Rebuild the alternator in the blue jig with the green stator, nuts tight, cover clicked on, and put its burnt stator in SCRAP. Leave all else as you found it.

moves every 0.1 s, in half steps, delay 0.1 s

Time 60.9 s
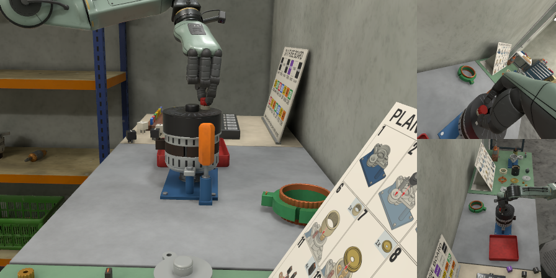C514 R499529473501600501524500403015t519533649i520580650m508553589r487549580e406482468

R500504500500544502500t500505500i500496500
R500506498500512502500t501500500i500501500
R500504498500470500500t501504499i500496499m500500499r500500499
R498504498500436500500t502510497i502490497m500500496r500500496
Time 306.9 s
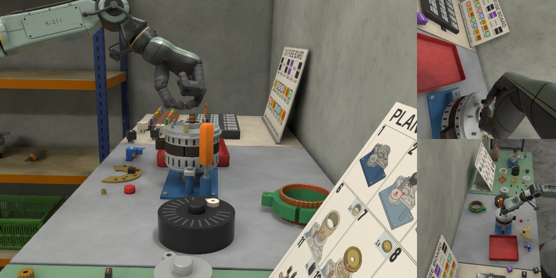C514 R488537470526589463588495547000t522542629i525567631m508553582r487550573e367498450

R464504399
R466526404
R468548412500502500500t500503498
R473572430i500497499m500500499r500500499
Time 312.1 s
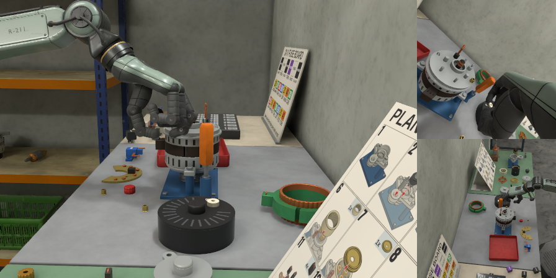C514 R480545438508598482598489485007t522538629i524575631m508553589r487548580e359498447

R530476536516532499500
R530482536516530499500
R526490534514524501500
R520496524508516502500
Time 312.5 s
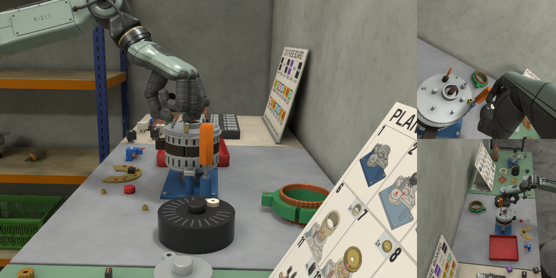C514 R486539445505600493592492461007t522538629i524575631m508553589r487548580e369497448

R512498512504510501500
R503500505
hold
hold
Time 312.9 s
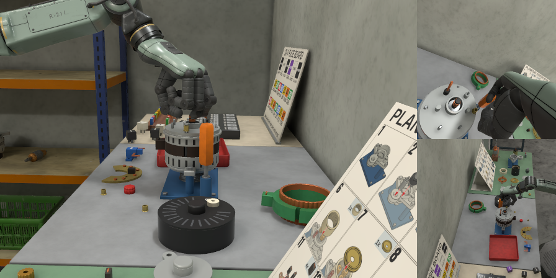C514 R489538449504600497588495452007t522538629i524575631m508553589r487548580e374497449

hold
hold
hold
hold
R501508506
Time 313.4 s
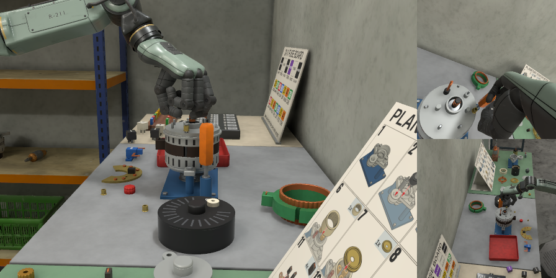C514 R489538449504600497588495453007t522538629i524575631m508553589r487548580e373497449

R502518513
R503524515
R503524515
R502520511
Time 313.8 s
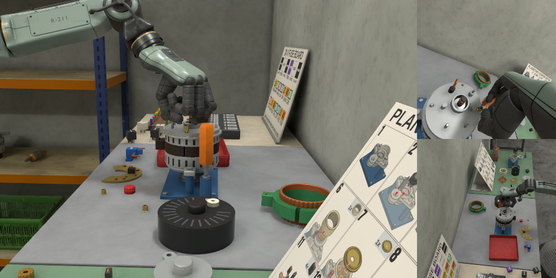C514 R489542451504600497588495453007t522538629i524575631m508553589r487548580e374497449

R501514504
R500510500
R500508500
R500506500
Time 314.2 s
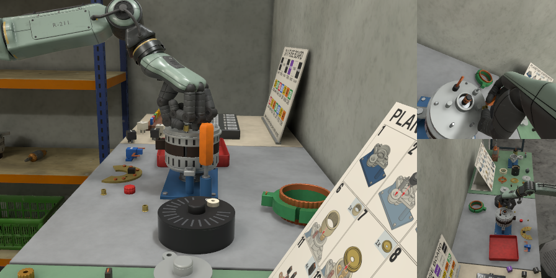C514 R490546452504600497588495453007t522538629i524575631m508553589r487548580e374497450

hold
hold
Rt500502500i500498500
Rt500505500i500495500
Ri500495500
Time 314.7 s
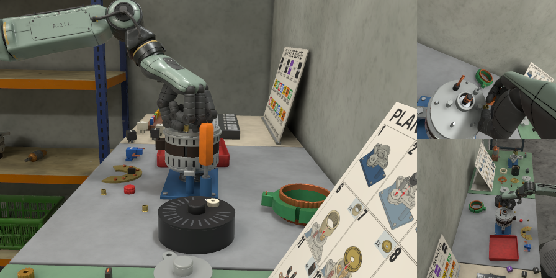C514 R490546452504600497588495453007t522538629i524575631m508553589r487548580e374497450

Rt500499500i500495500
R500500500i500495500
Ri500495500
Ri501495500
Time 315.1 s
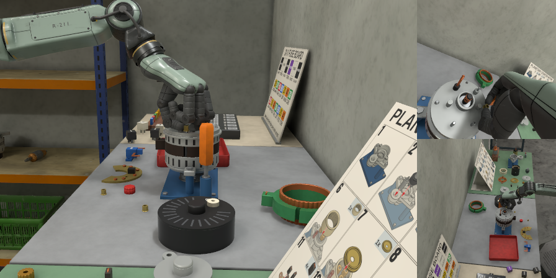C514 R490546453505600497588495453002t522539629i524568631m508553589r487548580e374497450

Rt500503499i500498499
Rt501506498i501497498m500500498r500500498
Rt501508497i501496497m500499496r500500496
Ri501495497
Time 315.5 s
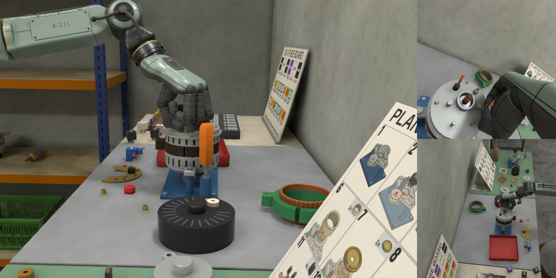C514 R490546452504600497588495453000t522540629i525565631m508553589r487548579e374497450

Ri501494497m500500496r500500496
Rm500500496r500500497
Rm500500496r500500497
Rm500500496r500501497
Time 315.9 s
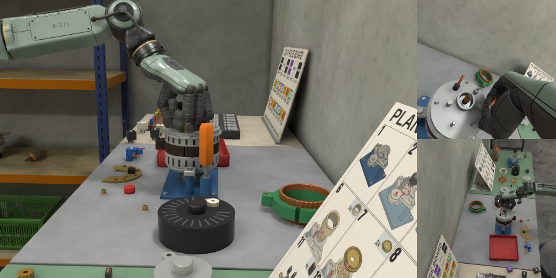C514 R490546452504600497588495453000t522541628i525565631m508552583r487548574e374497450

R500498500
R500492500t501505498i501495497m500500496r500501497
R500486500r500501497
R500484500t501504499i501496498m500501498
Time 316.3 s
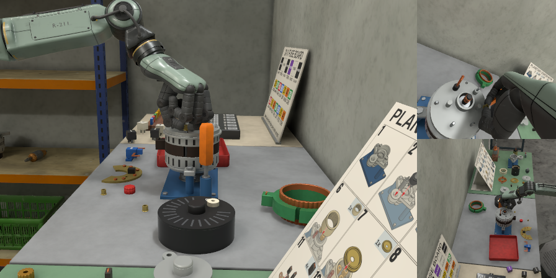C514 R490545452505600497588495453000t522541628i525565631m508552579r487549571e374497450

R500484500m500502499r500501498
R500482500r500501499
R496482499i500496498r500501500
R481488490500496500500m500500501
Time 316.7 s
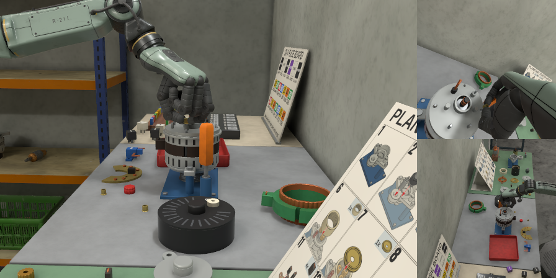C514 R490542452505600497588495453000t522541629i525566631m508554576r487551568e374497450

R465498481500492500500r500500501
R454520473500490500500
R450544472500486500500m500499501
R452570473500484500500r500500501
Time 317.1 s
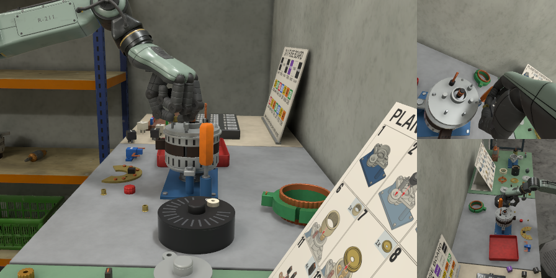C514 R483542449505600497590495457000t522541629i525566631m508554577r487551569e366498448

R456588475500484500500
R456594475500482500500
R456592475500482500500
R457584478500484498500
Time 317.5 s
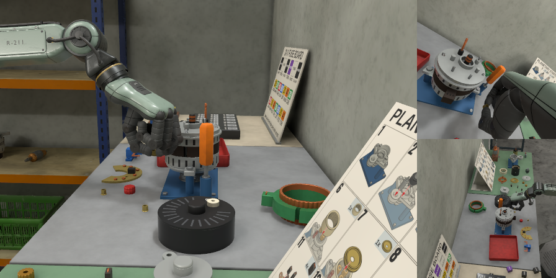C514 R473559443505600498595495470000t522541629i525566631m508553578r487551570e354498447

R465570481500488498500
R476552487500492500500
R485534491500494500500
R493522497
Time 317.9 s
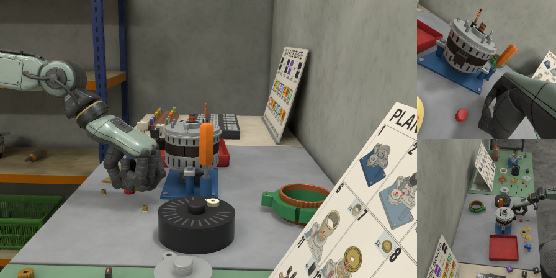C514 R465575439505600499598495479000t522541629i525566631m508553578r487551570e349498447

R498514500
R500512500
R500510500
R500506500
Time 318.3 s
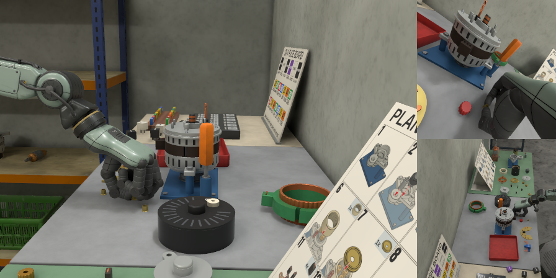C514 R464579439505600499598495480000t522541629i525566631m508553578r487551570e349498447

hold
hold
Rt500502500i500498499
Rt500499500i500499500
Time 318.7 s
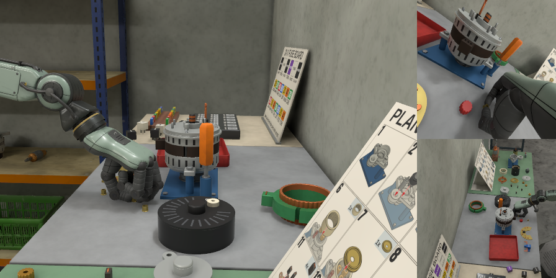C514 R464580439505600499598495480000t522541629i525566631m508553578r487551570e349498447

Ri500501500
hold
Rt500499500i500502500
Ri500502500
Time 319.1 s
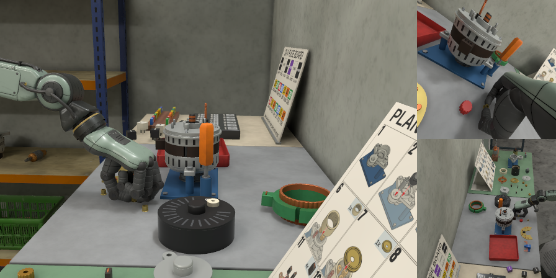C514 R464580439505600499598495480001t522540629i525567631m508553578r487551570e349498447

Rt500494500i499506500
Rt500493500i498510500m500499505r500498505
Rt500493500i499507499m500500507r500498507
Ri500503500m500500507r500498507
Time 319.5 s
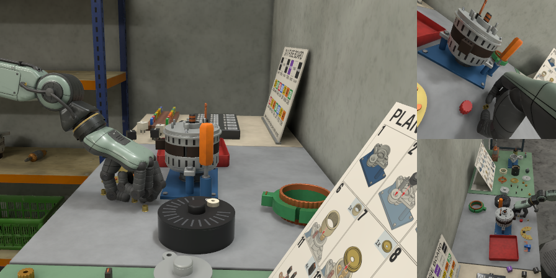C514 R464580439505600499598495480010t522534628i524575631m508552581r487550573e349498447

R500496500m499500506r500499505
R500488500t501500500i500499500
R500480500t500502500m500500503
R500474500t500504500r500500501
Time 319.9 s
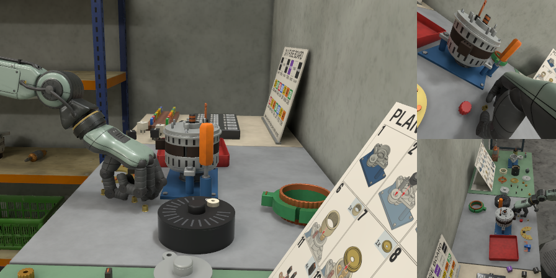C514 R464578439505600499598495480013t522532629i524576631m508552588r487548579e349498447

R500466500t500504500
R502452500t500504500
R500452500
R500466500
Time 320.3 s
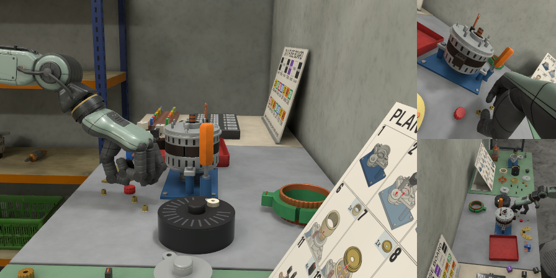C514 R464569439505600499598494480008t522537629i524575631m508552589r487548580e347498447

R500482500
hold
hold
R500500500
hold
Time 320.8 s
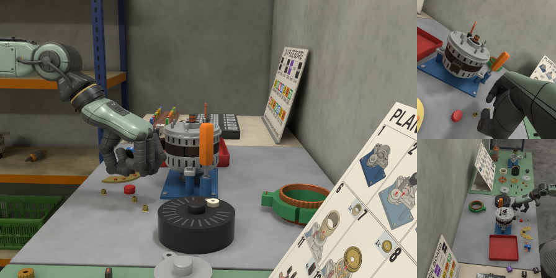C514 R464566439505600499598495480007t522538629i524575631m508552589r487548580e346498447

Rt500499501i500502502m500500501
Rt500492510i498511512m499501511
Rt500476519i501529520m498517541
Rt501463518i505541515m499544555
Rt500461507i505533504m500568542
